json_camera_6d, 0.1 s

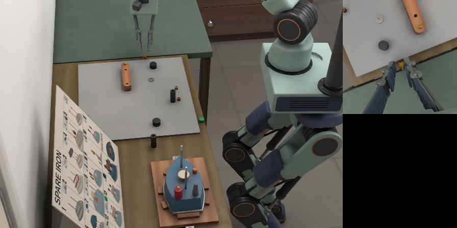R -97 -250 2003, -1 90 44, -100 -1 -1, 21. Base. Camera 1988, 1 -75 -66
{"arm": {"position": [-0.097, -0.250, 2.003], "rotation": [0.006, 0.441, -0.897, -1.000, -0.005, -0.009], "gripper": 0.021}, "base": [0.000, 0.000, 0.000]}

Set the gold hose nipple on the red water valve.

{"arm": {"position": [-0.098, -0.254, 2.011], "rotation": [-0.005, 0.442, -0.897, -1.000, -0.012, 0.000], "gripper": 0.021}, "base": [0.000, 0.000, 0.000]}
